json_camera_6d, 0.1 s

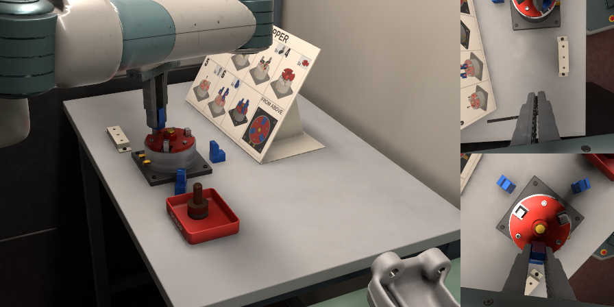R -170 -79 1447, -1 88 48, -58 39 -72, 23. L -223 -272 1556, -1 88 47, -88 22 -43, 4. Base. Camera 735, 1 -88 -48
{"right": {"position": [-0.170, -0.079, 1.447], "rotation": [0.816, 0.287, -0.502, -0.578, 0.386, -0.719], "gripper": 0.023}, "left": {"position": [-0.223, -0.272, 1.556], "rotation": [0.483, 0.420, -0.768, -0.876, 0.220, -0.430], "gripper": 0.004}, "base": [0.000, 0.000, 0.000]}

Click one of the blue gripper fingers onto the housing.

{"right": {"position": [-0.170, -0.077, 1.449], "rotation": [0.816, 0.286, -0.503, -0.578, 0.383, -0.720], "gripper": 0.000}, "left": {"position": [-0.222, -0.272, 1.557], "rotation": [0.483, 0.420, -0.768, -0.876, 0.219, -0.430], "gripper": 0.000}, "base": [0.000, 0.000, 0.000]}
